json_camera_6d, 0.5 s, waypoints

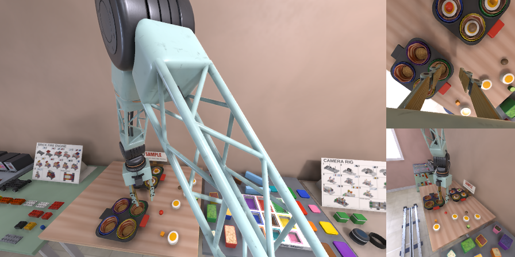R -270 387 715, -1 90 44, 92 -17 37, 61. Base. Camera 1597, 0 -90 -44
{"arm": {"position": [-0.270, 0.387, 0.715], "rotation": [-0.401, -0.408, 0.820, 0.916, -0.166, 0.366], "gripper": 0.061}, "base": [0.000, 0.000, 0.000]}

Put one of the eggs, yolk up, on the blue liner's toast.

{"arm": {"position": [-0.100, 0.405, 0.743], "rotation": [-0.401, -0.402, 0.823, 0.916, -0.176, 0.361], "gripper": 0.061}, "base": [0.000, 0.000, 0.000]}
